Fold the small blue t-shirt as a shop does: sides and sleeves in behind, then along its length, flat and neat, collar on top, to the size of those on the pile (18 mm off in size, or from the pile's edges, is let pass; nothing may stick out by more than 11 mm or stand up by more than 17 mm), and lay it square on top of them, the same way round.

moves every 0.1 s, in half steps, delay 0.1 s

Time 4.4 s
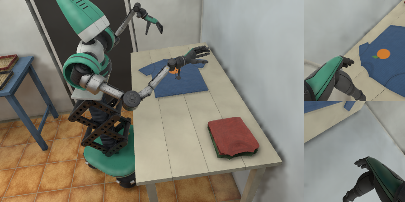C540 R563676538596502471529498596096t515488623i521606624m504606625r487607622l472604602e451687471 L483676659501600500400501505096t515512623i521394624m504394625r487393622l472396602e398685665

R492614494580544582500e513492534
R492574513574544569500e522476537
R488556521567544561500e524470536
R481546521561544554500e521472533
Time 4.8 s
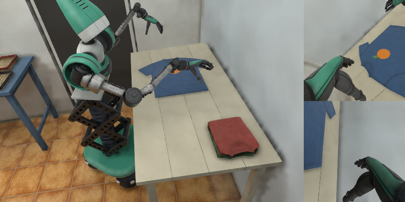C540 R560701537564569466565475572096t515488623i521606624m504606625r487607622l472604602e452687478 L483676659501600500400501505096t515512623i521394624m504394625r487393622l472396602e398685665

R477536522553544548500e518474530
R475528520545544543500e515474529
R475522520537540539500e513476527
R477516520532536534500e512478524
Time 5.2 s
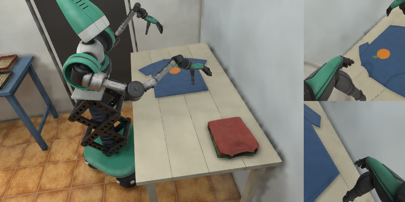C540 R553711543523596485592483534096t515488623i521606624m504606625r487607622l472604602e457680486 L483675659501600500400501505096t515512623i521394624m504394625r487393622l472396602e398685665

R478512517526532530500e510482520
R481508514520526523500e507486517
R485504511514520519500e504488513
R488502508511514513500e503490510
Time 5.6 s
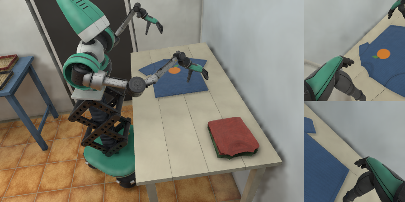C540 R549713547505600496599496516096t515488623i521606624m504606625r487607622l472604602e458677488 L483676659501600500400501505096t515512623i521394624m504394625r487393622l472396602e398685665

R493500504504510507500e502494506
hold
hold
hold
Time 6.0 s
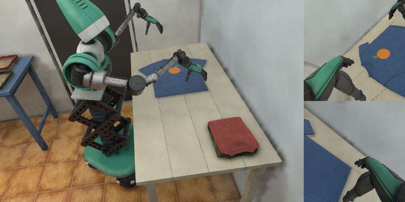C540 R547713548500600500600500509096t515488623i521606624m504606625r487607622l472604602e459676490 L483676659501600500400501505096t515512623i521394624m504394625r487393622l472396602e398685665

hold
R500500500t500504501i500496501m500496500r500496500l500497502 L506500500t500496501i500504501m500504500r500505500l500503502
R500502500t500510501i500490501m500490500r500490500l500493504 L518502498500498500500t500490501i500510501m500510500r500510500l500507504
R500506500t500510501i500488501m500488500r500488500l500491504 L535508497t500489501i500512501m500512500r500512500l500509504
R500510500t500512500i500488500m500488500r500488500l501491504 L547514498500496500500t500487500i500512500m500512500r500512500l501509504
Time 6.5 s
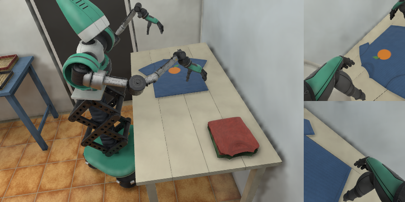C540 R548714548500600499600500510088t515495624i521598626m504599625r488599622l472600605e459676490 L485676659501600500400501504088t515505624i521402626m504401625r487401622l472401605e399684666

R500512500t500512500i500489500m500488500r500488500l501492503 L560520498500496500500t500488500i500511500m500512500r500512500l501508503
R498512501t500512500i500489500m500488500r500488500l500491502 L566524496500496500500t500488500i500511500m500512500r500512500l500509502
R498512501t500512500i500489500m500488500r500488500l500491501 L568530495500494500500t500489500i500511500m500512500r500511500l500509501
R500512500t500508500i500497500m500499500r500495500l500494500 L566534496499494498500t500492500i500503500m500501500r500505500l500506500
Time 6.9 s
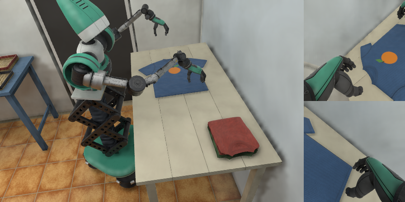C540 R547717548500600499600500510056t515511624i521581626m504582625r488582622l472586609e458677490 L500681658499600500400499501055t515488624i521419626m504418625r488418622l472414609e404675669

R499512498t499500500i500499500m500499500l500498500 L563538495499494498500t499500500i500501500m500501500l500502500
R500512500t500502500i500498500m500497500r500498500l500497500 L561542495499494498500t500501500i500501500m500501500r500502500l500503500
R500512500t501509499i500493499m500495499r500498500 L560546498501494497500t501490499i500508499m500506499
R500512500t500501500i500498500m500498500 L556548499501494497500t500499500i500502500m500502500
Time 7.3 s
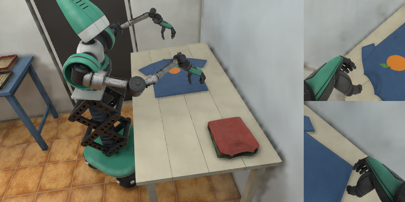C540 R548719548500600499600500510050t515514624i521579626m504580625r488579622l473582609e458678490 L511689658499600500400499497052t515486624i521421626m504419625r488421622l473418609e407668671

R499514498t500506500i500497500m500498500l500499500 L553548496499494498500t500494500i500504500m500502500l500501500
R500514500t499497500i500502500m500500501 L553550494499496498500t500503500i500498500
R500512500t500498500 L550552493499496498500t500502500
R498512501 L546554494500494500500
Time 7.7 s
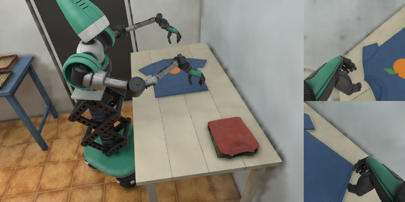C540 R548722548500600499600500510045t515517624i521577625m504578626r488578622l472581609e457679491 L524701657500600500400500493045t515483624i521423625m504422625r488422622l473419609e418674666

R498512501 L541556496
R500512500 L539558496501496497500
R500512500 L535564497501498497500
R500512500 L530568497
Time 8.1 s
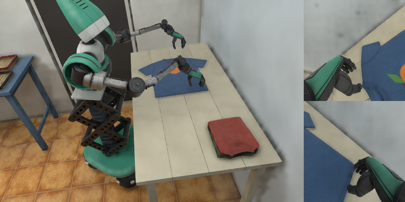C540 R548725548500600499600500509047t515516624i521578625m504578626r488578622l472581609e457680491 L531711657500600500400500490046t515484624i521423625m504423625r488422622l472419609e424679662

R500510500 L524566497
R498508501 L520558498
R497506499 L514542498
R499504498 L508526500
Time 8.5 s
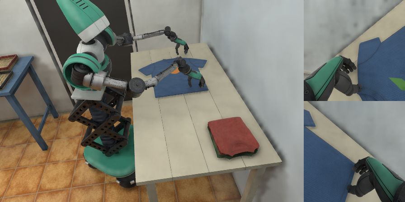C540 R547727548500600499600500510047t515516624i521578625m504578626r488578622l472581609e457681491 L536725656500600500400500490046t515484624i521423625m504423625r488422622l472419609e428684657

L502512499
hold
hold
hold
hold
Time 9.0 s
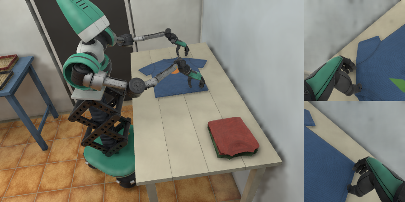C540 R548727547500600499600500510047t515516624i521578625m504578626r488578622l472581609e456681491 L537727656500600500400500490046t515484624i521423625m504423625r488422622l472419609e428686656

R500504500 L500504500
R498510501 L499508498
R498514501 L501512496
R500514500 L501514496
R500516500 L499516496
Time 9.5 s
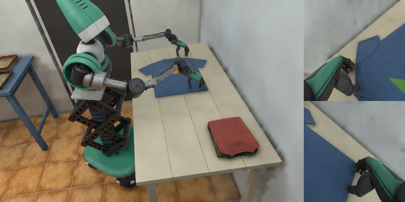C540 R547729548500600499600500510047t515516624i521578625m504578626r488578622l472581609e456682492 L537729656500600500400500490046t515484624i521423625m504423625r488422622l472419609e428686655

R500518500 L499516496
R500516500 L499514498
R500512500 L499510498
L499506498
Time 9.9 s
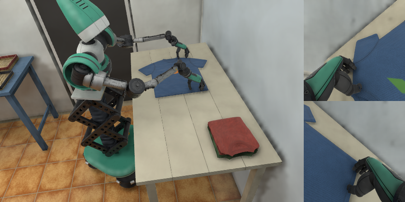C540 R548733548500600499600500510047t515516624i521578625m504578626r488578622l472581609e456683493 L537732655500600500400500490046t515484624i521423625m504423625r488422622l472419609e428687655

hold
hold
L500498500
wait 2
R499502498 L500502500
R499506498 L500504500
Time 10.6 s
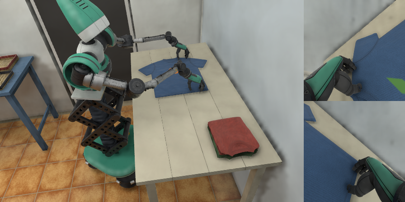C540 R548733548500600499600500510047t515516624i521578625m504578626r488578622l472581609e456683493 L537733655500600500400500490046t515484624i521423625m504423625r488422622l472419609e428688654

hold
hold
Rm500500499
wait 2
R500502500 L500502500
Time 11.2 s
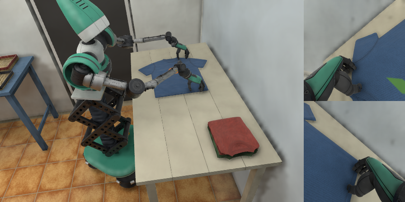C540 R548734548500600499600500510047t515516624i521578625m504578625r488578622l472581609e455683493 L537734655500600500400500490046t515484624i521423625m504423625r488422622l472419609e428688654

R498504501 L500504500
R498504501
L498502501
hold
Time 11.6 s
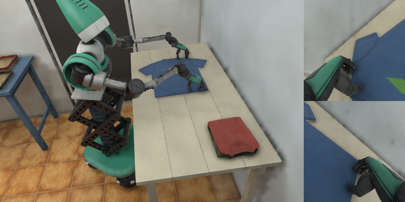C540 R547734548500600499600500510047t515516624i521578625m504578625r488578622l472581609e455683493 L537734655500600500400500490046t515484624i521422625m504423625r488422622l472419609e428688654

R500502500501500502500t500499500m500499501
hold
hold
R500504500501500497500 L500502500
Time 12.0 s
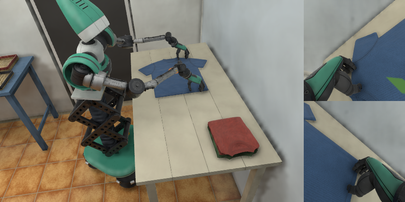C540 R548734548500600500600500510047t515516624i521578625m504578625r488578622l472581609e455683493 L537734655500600500400500490046t515484624i521422625m504423625r488422622l472419609e428688654

L500502500501500497500
R498504501501500497500 L499504498501500496500
R498504501499500498500 Li500500501
R498504501499500498500
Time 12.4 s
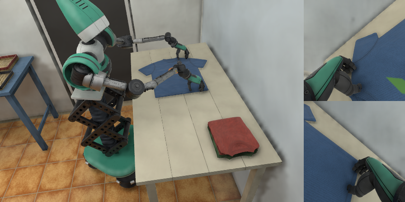C540 R547734548502600500600498510047t515516624i521578625m504578626r488578622l472581609e455684492 L537734655502600500401502490046t515484624i521422625m504423625r488422622l472419609e427688655

R500506500 Lt500501500
Li500500499
Rt501499501
hold
Rm500501500
Rt501502500i500498500m500497499r500497500l500496500 Lt500498500i500502500m500503500r500503500l500504500
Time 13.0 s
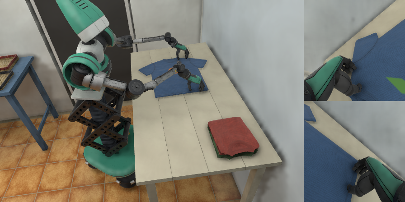C540 R547734548502600500599498510046t515516625i521578625m504577626r488578622l472581609e455684492 L537734655502600500401502490046t515484624i521423625m504423625r488422622l472419609e427688655

Rt500505500i500496501m500494500r500495500l500494500 Lt500496500i500504500m500505500r500505500l500506500
Ri500496500m500495500r500495500l500494500 Lr500505500l500506500
Rt500505500i500495500m500495500r500495500l500494500 Lt500496500i500504500m500505500r500505500l500506500
Rt501506500i500494500m500495500r500495500l500495500 Lt500496500i500504500m500505500r500505500l500505500
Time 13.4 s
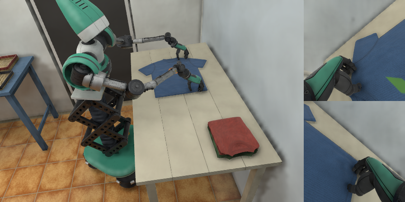C540 R547734548502600500599498510040t514518625i521574625m504573625r488574622l472574609e455684492 L537734655502600500401502490041t515482624i521426625m504427625r488427622l472426609e427688655

Rm500495500r500495500l500495500 Lt500496500m500505500r500505500l500505500
Rt501506500i500495500m500495500r500495500l500495500 Lt501495500i500504500m500505500r500505500l500505500
Rt500507500i500494500m500495500r500495500l500495500 Li500504500m500505500r500505500l500505500
Rt500507500i500494500m500495500r500495500l500495500 Lt500495500m500505500r500505500l500505500
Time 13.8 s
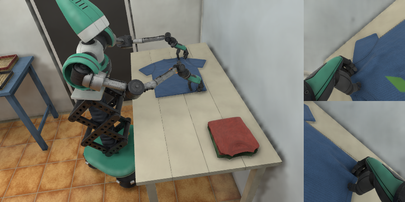C540 R547734548502600500599498510029t515522625i521566626m504566625r488566622l472567609e455684492 L537734655502600500401502490031t515479624i521431625m504434625r488434622l472433609e427688655

Rt500508499i500494500m500495500r500495500l500495500 Lt500495500i500504500m500505500r500505500l500505500
Rt500508499i500494500m500495500r500495500l500495500 Lt500495500m500505500r500505500l500505500
Rt500507500i500494500m500495500r500495500l500495500 Lt500494500i500504500m500505500r500505500l500505500
Rt500506500i500493500m500495500r500495500l500495500 Lt500494500i500504500m500505500r500505500l500505500
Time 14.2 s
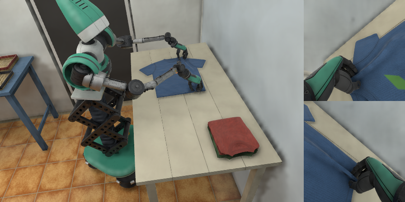C540 R547734548502600500599498510016t515529625i521560626m504560625r488561622l472561609e455684492 L537734655502600500401502490023t515475625i521435625m504440625r488439622l472439609e427688655

Rt500506500i500493500m500495500r500495500l500495500 Lt500494500i500504500m500505500r500505500l500505500
Rt500508499i500493499m500495499r500494500l501495500 Lt500494500i500504501m500505500r500505500l500505500
Ri500492499m500494500r500494500l501495500 Lt500493500i500504501m500505500r500505500l501505500
Rt500507499i500493498m500495500r500494500l500495500 Lt500493500i500505500m500506500r500506500l501505500
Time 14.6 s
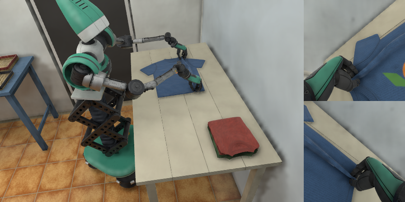C540 R547734548503600500599497510004t514535625i521553626m504554625r488554622l472555609e455684492 L537734655502600500401502490012t515469625i521439626m504445626r488445622l472445609e427688655

Rt500502500m500495500r500494500l500495500 Lt500493499i500507499m500506499r500506500l500505500
Rt501503499i500497499 Lt500493499i500507499m500506499r500505500l500504500
Rt502515495i499493497m500496497 Lt500492499i500506500
Rt503527490i498487495m501493496 Lt500497499i500506499
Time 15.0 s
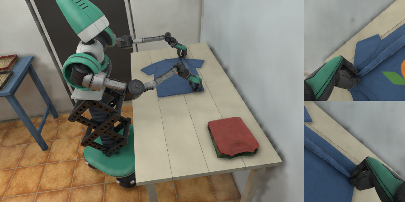C540 R547734548503600500599497510001t515534625i522551626m504551626r488548622l472550609e455684492 L537734655502600500401502490003t515465625i521446626m504450626r487452622l472451609e427688655

Rt504535484i498482492m501491495 Li500507498m500501499
Lt501488497m500504498
L501506502500500500500t502476492i499510496m501507497
Lt504465486i498516493m501510495
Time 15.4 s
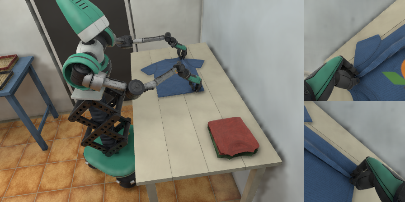C540 R547734548503600500599497510000t514537625i520550626m505551625r488547622l472549609e455684492 L537734655502600500401502490002t515466625i522448626m504450626r488453622l472451609e427688655

Lt504464483i498517492m501511494
hold
hold
Li501518492
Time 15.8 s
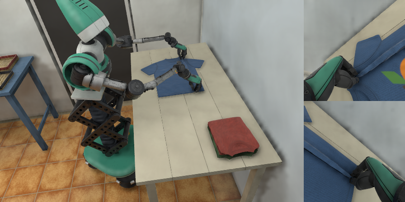C540 R547734548503600500599497510000t514537625i520550626m505551625r488547622l472549609e455684492 L537734655503600500401503490000t513464625i518448626m502450626r488453622l472451609e427688655

hold
hold
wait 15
R499500498 L500500500
R499492498 L498492501
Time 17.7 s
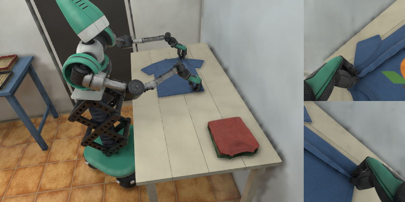C540 R547734548503600500599497510000t514537625i520550626m505551625r488547622l472549609e455684492 L537734655503600500401503490000t514464625i522448626m502450626r488453622l472451609e427688655

R499480498 L498480501
R498468501 L498468501
R497460499501500497500 L497458499501500497500
R498456501 L497456499
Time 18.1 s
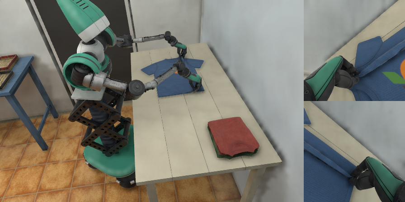C540 R547730548503600500599497510000t514537625i520551626m505551626r488547622l472549609e455683490 L537729655503600500401503490000t514464625i522448626m502450626r488453622l472451609e427687656

R499458498499500498500e507484487 L498458501499500496500
R498458501499500496500 L500460500499500496500
R498460501501500496500 L500460500501500496500e495484512
R500460500501500496500 L500458500501500496500
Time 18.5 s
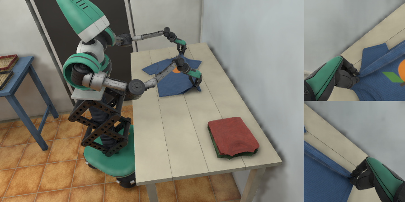C540 R547722548505600500599495510000t514537625i520551626m505551626r488547622l472549609e456681488 L536722655505600500401505490000t514464625i522448626m502450626r488453622l472451609e426685658

R499460498501500496500 L500458500501500496500
R500460500501500496500 L500460500501500496500
R500460500501500496500 L500460500501500496500
R500460500501500496500 L498462501499500496500
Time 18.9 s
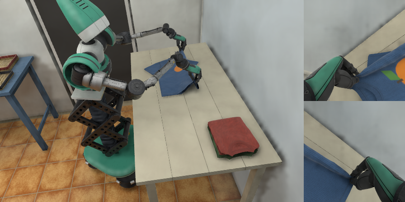C540 R547714548508600501599492509000t514537625i520551626m505551626r488547622l472549609e457680486 L537713655508600501401508490000t514463625i522448626m502450626r488453622l472451609e425682660

R500462500501500496500 L500464500499500496500
R500464500501500496500 L500464500501500496500
R500468500499500496500 L500466500501500496500
R500470500499500496500 L500470500501500496500
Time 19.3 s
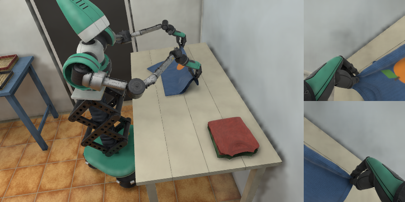C540 R547706548512599501599488509000t514537625i520551626m505551626r488547622l472549609e458678485 L537706655511599501401511490000t514463625i522448626m502450626r488453622l472451609e425680661

R500478500 L500478500
R501486497 L500486500
L500494500499500498500
R500498500
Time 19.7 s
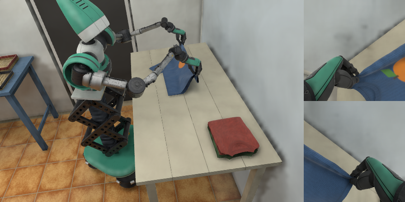C540 R547701547513599501599487509000t514537625i520551626m505551626r488547622l472549609e458676485 L537701655513599501401513490000t514463625i522448626m502450626r488453622l472451609e425679661

L500500500
hold
R500500500501500497500
hold
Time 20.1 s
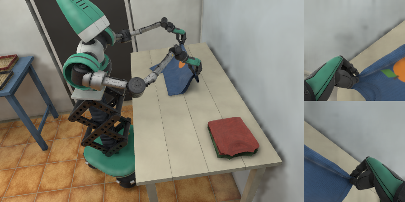C540 R547701548513599501599487509000t514537625i520551626m505551626r488547622l472549609e458676485 L537701655514599501401514490000t514463625i522448626m502450626r488453622l472451609e425679661

R499500498500500500500
hold
R498498501
hold
hold
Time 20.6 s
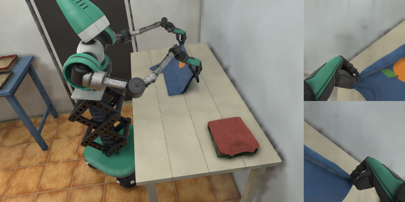C540 R547701548514599501599486509000t514537625i520551626m505551626r488547622l472549609e458676485 L537701655514599501401514490000t514463625i522448626m502450626r488453622l472451609e425679661

hold
R500496500 L500496500
R500492500 L500492500
R499486498499500498500 L499486498501500497500
R501480497501500497500 L499480498
R501472497501500496500 L500472500501500497500
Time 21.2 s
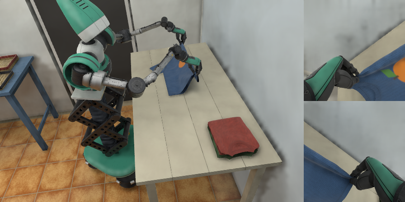C540 R547700548514599501599486509000t514537625i520551626m505551626r488547622l472549609e458676485 L537699655515599501402515490000t514463625i522448626m502450626r488453622l472451609e425679661

R501466497501500496500e504484492 L502466499501500496500
R503460497501500496500 L503462497501500496500
R505458496501500496500 L505456494500500494500
R503456495500498494500 L505454494500500494500
